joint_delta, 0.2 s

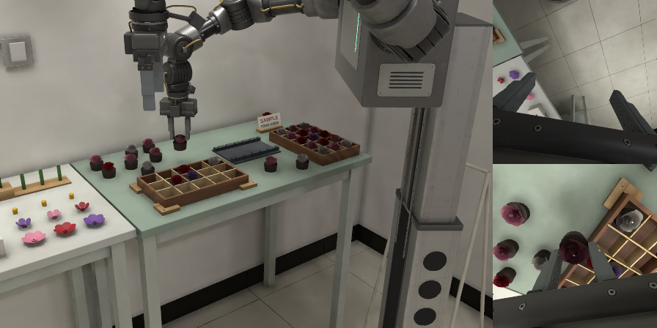R joints 81 34 -108 69 -66 1 46, 583 -347 124, 0 0 -100, -99 17 0, 40. L joints 129 30 -129 93 -72 32 146, 554 304 453, 0 0 -100, 0 100 0, 110. Torso joints 934. Base. Camera 400 1273 738, -2 -91 -40, -100 2 1

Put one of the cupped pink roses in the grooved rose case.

R493426511464487497539498 L501501501503500499502500 B500500500
